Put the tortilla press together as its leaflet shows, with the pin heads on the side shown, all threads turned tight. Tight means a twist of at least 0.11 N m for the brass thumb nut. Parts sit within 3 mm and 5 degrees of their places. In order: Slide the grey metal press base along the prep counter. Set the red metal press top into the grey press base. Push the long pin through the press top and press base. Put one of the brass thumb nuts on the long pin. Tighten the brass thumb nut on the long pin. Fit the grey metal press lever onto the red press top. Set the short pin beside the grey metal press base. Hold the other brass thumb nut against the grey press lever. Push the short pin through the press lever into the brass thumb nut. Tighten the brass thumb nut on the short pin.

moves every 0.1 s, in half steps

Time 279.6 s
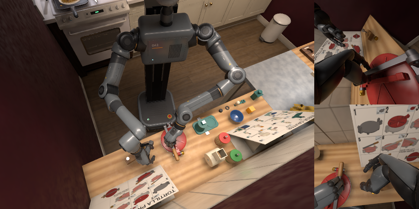C563 R504729292545578544500549413018t517522623i526570625m506544575r487540567e443704371 L534755313518592466581506559004t514468624i525440625m506456575r487460566e618685388

Lt504489497i499508497m500500499r500500499
Lt504482494i499518493m500500497r500500497
Lt504475489i498526488
Li498524489m500500497r500500497
Li498524489m500500497r500500497
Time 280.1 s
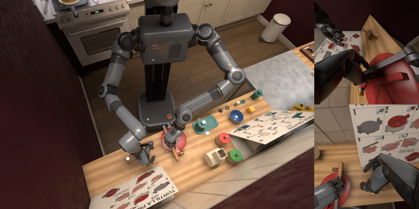C563 R504729292545578544500549413018t517522623i526570625m506544575r487540567e443704371 L534756313517593466581506559000t514464623i525440624m506456572r487460563e618686388

Lt505477491m500500497r500500497
Lm500500497r500500497
hold
Lm500500497r500499497
L502498499
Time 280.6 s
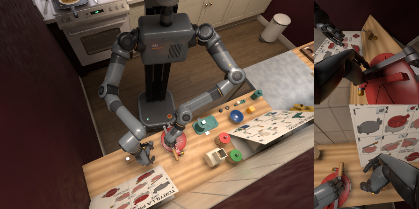C563 R504729292545578544500549413018t517522623i526570625m506544575r487540567e443704371 L534756312517593466580506559000t514464623i525440624m506456567r487459559e618686389

L500490500m500500497
L500478500r500499499
L501466502502498503500
L509464506506492505500
L520466510512486509500
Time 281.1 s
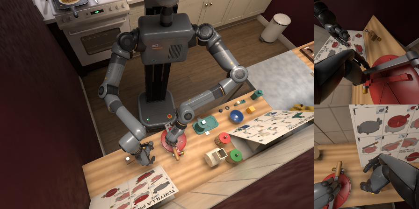C563 R504729292545578544500549413018t517522623i526570625m506544575r487540567e443704371 L536750313516594470578506563000t513464623i525440624m506456564r487458557e620683389

L523474510513490510500
L522484506510500510500
L515492504506512508500
L510496503502520506500
L506496501500520503500t510478491m500499499r500499499
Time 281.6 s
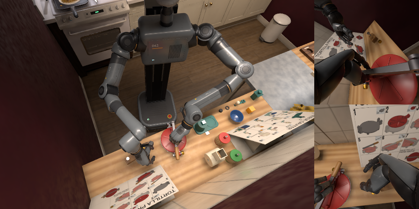C563 R504729292545578544500549413018t517522623i526570625m506544575r487540567e443704371 L540747315507597476581508558000t511464622i525442624m506456564r487458557e625677391

L503498500498516501500
L503500500498510501500
hold
L501498502500502500500
hold
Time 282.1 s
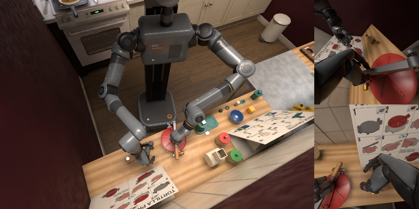C563 R504729292545578544500549413018t517522623i526570625m506544575r487540567e443704371 L541747314505597475585509552000t511464622i525442624m506455563r486457556e626674391

hold
hold
L498498501500496503500
L500498503498494504500
L501500504496488505500t510477491i498524488
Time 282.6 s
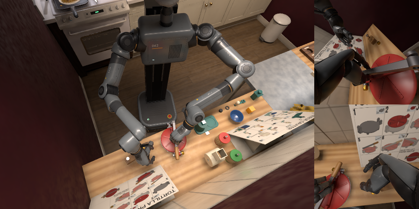C563 R504729292545578544500549413018t517522623i526570625m506544575r487540567e443704371 L540747315504596474583511555000t511464622i525442624m506455563r486457556e626676392

L501500502493482508500
L501502504492480509500e507544522
L501500504492482509500
L500500503495486506500
L500500503498492504500
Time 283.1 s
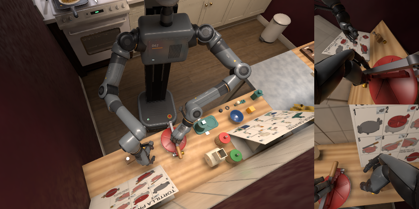C563 R504729292545578544500549413018t517522623i526570625m506544575r487540567e443704371 L540748315502595470572520566000t512464623i525442624m506455563r486457556e628686397

L500498500498496501500
L500500500498498501500
hold
L501498502
hold
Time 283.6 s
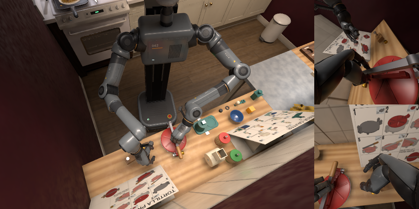C563 R504729292545578544500549413018t517522623i526570625m506544575r487540567e443704371 L540748315502595469571521567000t512464623i525442624m506455563r486457556e628688398

Lt510477491
hold
L498498501499500498500
L498500501496500498500
L498502501493502498500
